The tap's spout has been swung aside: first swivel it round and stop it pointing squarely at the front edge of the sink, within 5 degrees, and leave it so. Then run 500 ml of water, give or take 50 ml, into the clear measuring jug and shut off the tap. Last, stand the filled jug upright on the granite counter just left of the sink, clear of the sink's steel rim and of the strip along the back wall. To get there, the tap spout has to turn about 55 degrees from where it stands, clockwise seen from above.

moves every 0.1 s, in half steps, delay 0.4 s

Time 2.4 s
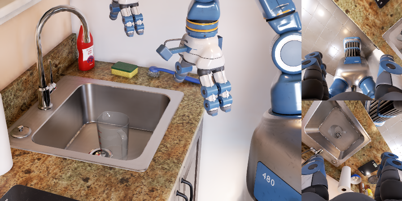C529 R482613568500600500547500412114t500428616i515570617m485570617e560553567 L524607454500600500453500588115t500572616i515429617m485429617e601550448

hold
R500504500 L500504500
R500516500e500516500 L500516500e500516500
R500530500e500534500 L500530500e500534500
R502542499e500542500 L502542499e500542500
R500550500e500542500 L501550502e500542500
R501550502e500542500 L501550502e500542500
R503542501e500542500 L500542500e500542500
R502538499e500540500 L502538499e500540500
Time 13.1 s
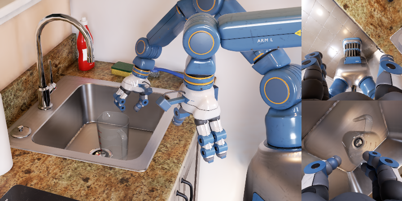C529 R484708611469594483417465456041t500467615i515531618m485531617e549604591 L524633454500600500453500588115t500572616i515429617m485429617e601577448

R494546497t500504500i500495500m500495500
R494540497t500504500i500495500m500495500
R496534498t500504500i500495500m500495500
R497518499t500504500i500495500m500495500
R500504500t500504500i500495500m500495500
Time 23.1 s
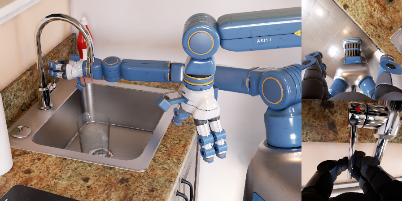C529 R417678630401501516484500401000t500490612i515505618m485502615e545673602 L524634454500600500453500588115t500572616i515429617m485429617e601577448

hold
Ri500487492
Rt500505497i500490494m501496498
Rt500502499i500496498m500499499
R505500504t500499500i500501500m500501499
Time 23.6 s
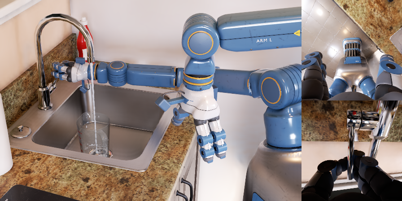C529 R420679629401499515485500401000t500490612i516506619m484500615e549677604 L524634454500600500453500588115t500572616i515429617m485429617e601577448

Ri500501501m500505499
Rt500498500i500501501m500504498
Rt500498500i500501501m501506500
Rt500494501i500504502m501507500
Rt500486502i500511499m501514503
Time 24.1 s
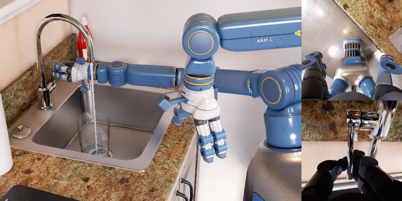C529 R420679628401499515485500401000t500488612i516508619m483501614e549677604 L524634454500600500453500588115t500572616i515429617m485429617e601577448

Rt500488502i500517493m501514503
R510506497501500497500t500492502i500513494m500512503
R522514494500500496500t500498502i500510498m500509502
R530520492500500496500t500501501i500504501e534486527
R532524491499500494500e536480528
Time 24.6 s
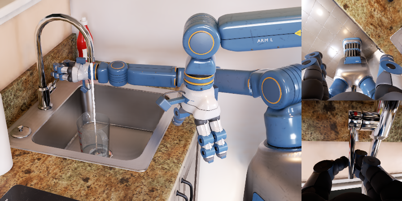C529 R420679629401499516484500401012t500478614i515513619m484512615e549677604 L524633454500600500453500588115t500572616i515429617m485429617e601577448

R530522492499500494500m500502501e533478525
R527520494499500494500e524478521
R516510496e514484513
Re506494503
hold
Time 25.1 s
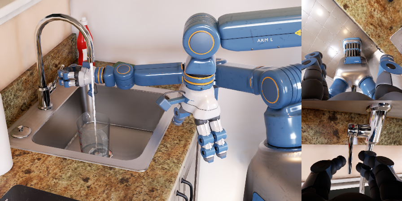C529 R427685627401504516484500401022t500477615i515522617m485521617e558673611 L524634454500600500453500588115t500572616i515429617m485429617e601577448

R500500500
Rt500499501m500499500
Rt500504501i500496501m500495500
hold
Rt500505500i500495500m500495500
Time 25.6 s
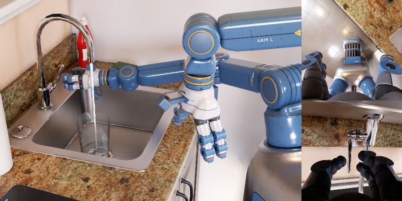C529 R429686626401505516484500401022t500477615i515522617m485521617e559671612 L524634454500600500453500588115t500572616i515429617m485429617e601576448

Rt500506500i500494500m500494500
Rt500506499i500494499m500494501
Rt500506500i500494501m500493503
Rt500506499i500493502m500492501
Rt500505500i500493502m500492499
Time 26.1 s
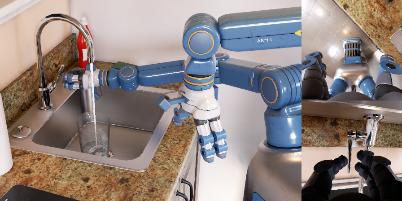C529 R429686626401505516484500401013t500481616i515518618m485517618e559671612 L524634454500600500453500588115t500572616i515429617m485429617e601576448

Rt500505500i500493500
Rm500497499
Rt500506496i500492496m500494497
Rt500513490i500486492m500488493
Rt500518484i500481488m500481488
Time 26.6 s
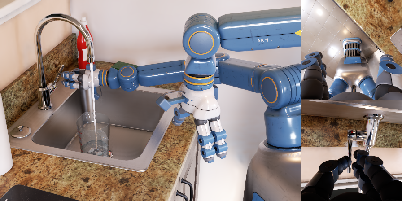C529 R429686626401505516484500401000t500489616i515511621m485509620e559671612 L524634454500600500453500588115t500572616i515429617m485429617e601576448

Rt500515487i500485490m500484489
Rt500510493i499490494m501489493
Rt500496504i497503502m503504502
Rt500495505i497506503m503507504
Rt500493506i497508504m503509505
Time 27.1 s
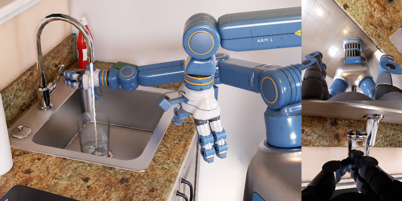C529 R429686626401505516484500401000t500499610i518500615m482499615e559671612 L524634454500600500453500588115t500572616i515429617m485429617e601576448

Rt500493505i497507503m503508504
hold
hold
hold
hold
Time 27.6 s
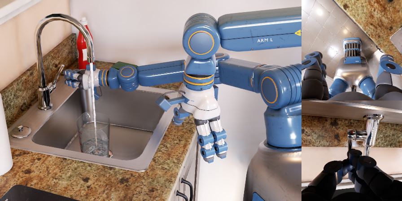C529 R429686626401505516484500401000t500497613i519501616m481500615e559671612 L524634454500600500453500588115t500572616i515429617m485429617e601576448

hold
hold
hold
hold
hold
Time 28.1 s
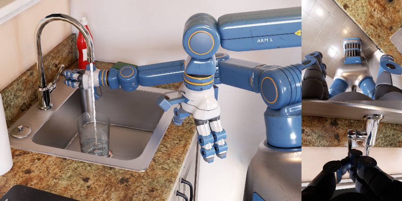C529 R429686626401505516484500401000t500494615i518502616m482502616e559671612 L524634454500600500453500588115t500572616i515429617m485429617e601576448

hold
hold
hold
hold
Rt500499501i497503502m503504502
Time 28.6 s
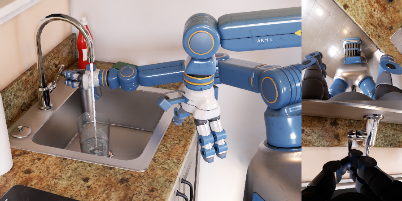C529 R429686626401505516484500401000t500493615i518502617m482502617e559671612 L524634454500600500453500588115t500572616i515429617m485429617e601576448

hold
hold
Rt500499500i498502501
hold
hold
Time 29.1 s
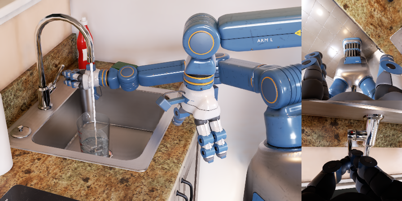C529 R429686626401505516484500401000t500493616i517504618m483503617e559671612 L524634454500600500453500588115t500572616i515429617m485429617e601576448

Rt500501500i499499500m502501501
Rt500501499
Rt500499500i499501500m502502501
Rt500499500
hold
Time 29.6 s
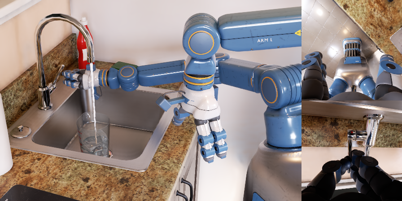C529 R429686626401505516484500401000t500492616i516505618m483504618e559671612 L524634454500600500453500588115t500572616i515429617m485429617e601576448

Rt500502499i499500500m501499500
hold
Rt500500501i499502501m501501500
hold
hold
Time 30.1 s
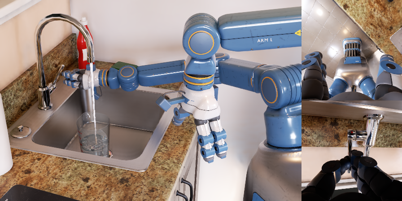C529 R429686626401505516484500401000t500492616i516504618m484505618e559671612 L524634454500600500453500588115t500572616i515429617m485429617e601576448

hold
hold
hold
hold
hold
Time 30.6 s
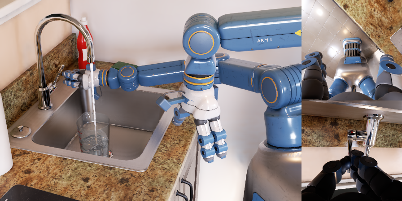C529 R429686626401505516484500401000t500492616i516504618m484504618e559671612 L524634454500600500453500588115t500572616i515429617m485429617e601576448

hold
hold
hold
hold
hold
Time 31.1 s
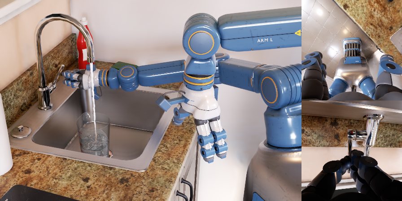C529 R429686626401505516484500401000t500492616i516505618m484504618e559671612 L524634454500600500453500588115t500572616i515429617m485429617e601576448

hold
hold
hold
hold
hold
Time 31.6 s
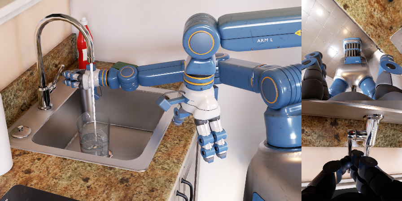C529 R429686626401505516484500401000t500492616i516505618m484504618e559671612 L524634454500600500453500588115t500572616i515429617m485429617e601576448

hold
hold
hold
hold
R489492504
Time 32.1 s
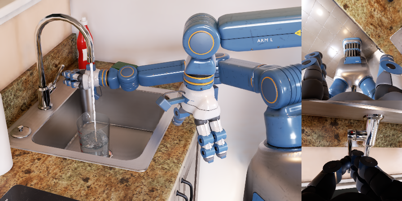C529 R429686626401505516484500401000t500492616i516505618m484504618e559671612 L524634454500600500453500588115t500572616i515429617m485429617e601576448

R474484508e475484489
R468478509e464480486
R468476512t500505498i499498499m500498499e465482483
R465478511t500507497i499497498m500496498e464494477
R464482509t500506497e461504472
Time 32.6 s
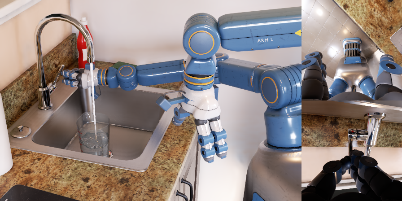C529 R427685627401505516484500401000t500492616i516505618m485504618e556670611 L524633454500600500453500588115t500572616i515429617m485429617e601577448

R467484507m499495497e460510470
R471486505e464510470
R480490502e476506479
R487494498t500505497i499498499e484502488
Rm500495497e486498492
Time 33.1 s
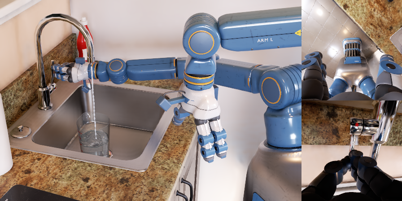C529 R418681630401506516484500401000t500493616i516503617m485505618e547669605 L524633454500600500453500588115t500572616i515429617m485429617e601577448

hold
hold
R505492493499496491500t500504498i499498499m500496498
R524494489497494479500t500501500i500499500m500499500
R547504485492490466500t500500499i500501501m501501500
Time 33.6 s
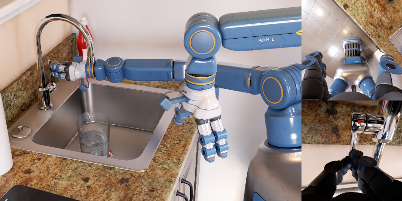C529 R418680631401505516484500401000t500494616i517503617m485505618e546670604 L525633454500600500453500588115t500572616i515429617m485429617e601577448

R565510488489490453500t500493501i499506503m501504497
R572516489487492445500t500488500i499511501m501514499
R573520486484494444500t500485500i498516500m501519500
R572524482482496444500t500483500i499520499m500522501
R573526479479498443500t500483500i499521500m500520501
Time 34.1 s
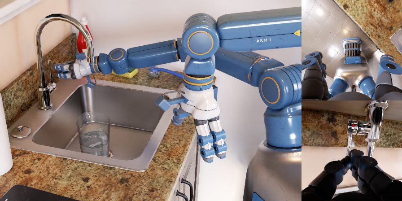C529 R426680627405529509490499400000t500493616i517505618m484506618e551643610 L524633454500600500453500588115t500572616i515429617m485429617e601577448

R571530475475502445500t500486499i499516500m500516500e483446459
R569536472474508446500i500511499m500509500e482470469
R562540471472518451500i500506499m500503500e480482472
R553540472469526458500t500498500e479492475
R545540474468534465500i500502500e482498480
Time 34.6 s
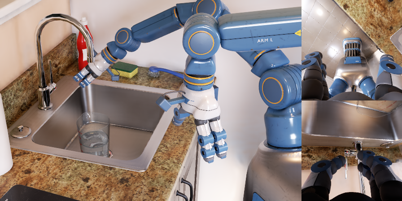C529 R446687622431572497489485402033t500472616i515525618m485529618e549616600 L524634454500600500453500588115t500572616i515429617m485429617e601577448

R539538475471542470500e485500486
R533536477473546476500
R527534478475548480500
R522530483476546482500
R519528485479544484500
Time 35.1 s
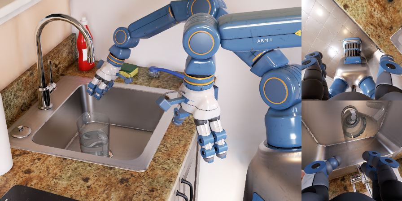C529 R459697616459590488455468417042t500467616i515531617m485532617e545613594 L524634454500600500453500588115t500572616i515429617m485429617e601577448

R515522487484536488500
R510514490489526493500
R507508496494514497500
hold
hold
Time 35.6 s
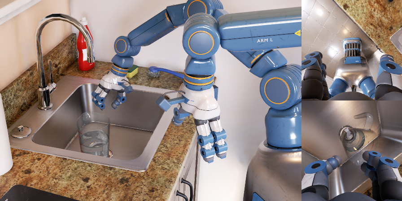C529 R465706611467593484421464450042t500467616i515531617m485532617e542614592 L524634454500600500453500588115t500572616i515429617m485429617e601577448

R500498500
hold
hold
R497514499t500505500i500496500m500495500
R496532498
